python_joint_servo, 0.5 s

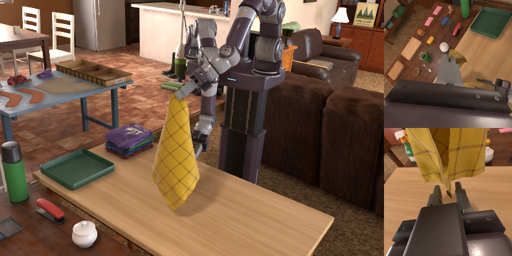R joints -46 70 44 65 32 -67 0, 482 92 1002, 89 23 -38, 25 -97 -1, 32. L joints 4 9 47 82 -92 -33 -153, 570 102 1290, 57 -51 -64, -82 -39 -41, 2. Torso joints 977. Base. Camera 1546 858 1711, -75 -53 -40, -60 80 5
right.servo_j([-0.803, 1.218, 0.776, 1.136, 0.554, -1.170, 0.001])
right.gripper.move(0.032)
left.servo_j([0.070, 0.163, 0.824, 1.436, -1.612, -0.585, -2.678])
left.gripper.move(0.002)
torso.move(0.977)
base.move(0.000, 0.000, 0.000)

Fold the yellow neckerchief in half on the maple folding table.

right.servo_j([-0.805, 1.216, 0.777, 1.138, 0.556, -1.170, 0.002])
right.gripper.move(0.026)
left.gripper.move(0.000)
